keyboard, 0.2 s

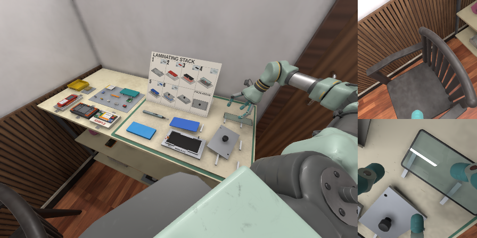R 314 485 522, -35 94 5, 84 34 -42, 83, tips 0 -50 147, 43 25 147, -43 24 147. L -590 243 -76, -60 58 55, 57 -16 80, 142, tips 0 82 147, 71 -41 147, -71 -41 147. Base. Head -33 47. Camera 578, 0 73 68, 100 0 0

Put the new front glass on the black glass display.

R> d8 f5 w4 k2 j2 x1
